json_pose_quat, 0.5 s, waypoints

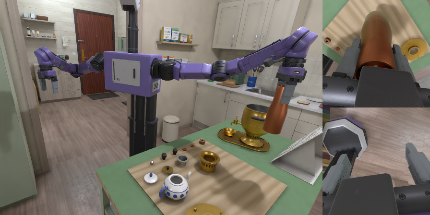R 321 -429 285, 0 0 -100, 0 -100 0, 94. L 231 789 418, 0 0 -100, 99 16 0, 51. Base. Camera 1001 592 578, -88 -35 -34, -39 92 6
{"right": {"position": [0.321, -0.429, 0.285], "rotation": [0.000, 1.000, 0.000, 0.000], "gripper": 0.094}, "left": {"position": [0.231, 0.789, 0.418], "rotation": [0.000, 0.650, 0.760, -0.001], "gripper": 0.051}, "base": [0.000, 0.000, 0.000]}

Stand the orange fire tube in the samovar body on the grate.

{"right": {"position": [0.321, -0.429, 0.284]}, "left": {"position": [0.229, 0.788, 0.419], "rotation": [0.001, 0.649, 0.760, -0.001], "gripper": 0.030}, "base": [0.000, 0.000, 0.287]}
